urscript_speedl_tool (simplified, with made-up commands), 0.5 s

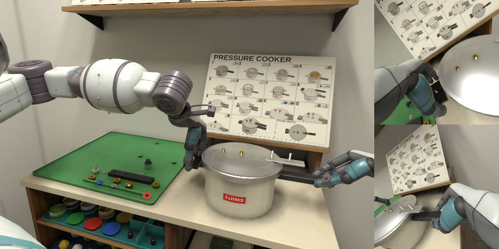R 358 345 590, -78 57 27, 33 0 94, 11, tips 22 37 153, 23 81 154, 9 55 78. L 26 346 704, 0 100 -1, -33 -1 -94, 78, tips 22 -8 153, 33 -107 154, 9 -107 154. Base. Camera 455, 0 32 95, 100 -1 0

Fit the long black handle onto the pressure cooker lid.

right: speedl(in_tool([0.000, 0.000, 0.000, 0.00, 0.00, 0.00]), a=5)
right: rq_move(255)
right: set_thumb([0.000, 0.000, 0.000])
right: set_index([0.000, 0.000, 0.000])
right: set_middle([0.000, 0.000, 0.000])
left: speedl(in_tool([0.000, -0.001, -0.059, 0.00, 0.00, 0.00]), a=5)
left: rq_move(86)
left: set_thumb([0.000, 0.000, 0.000])
left: set_index([0.000, 0.000, 0.000])
left: set_middle([0.000, 0.000, 0.000])
set_base([0.000, 0.000, 0.000])
